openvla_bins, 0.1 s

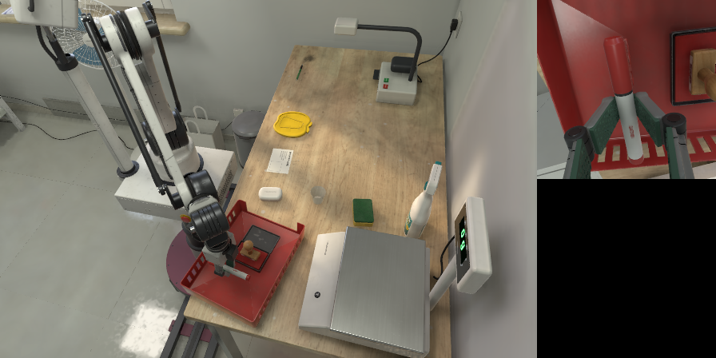R -117 258 1056, 8 63 77, 43 -72 54, 16. Base. Camera 1077, -8 -63 -77

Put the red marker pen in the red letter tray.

128 128 129 128 128 128 0 128 128 128
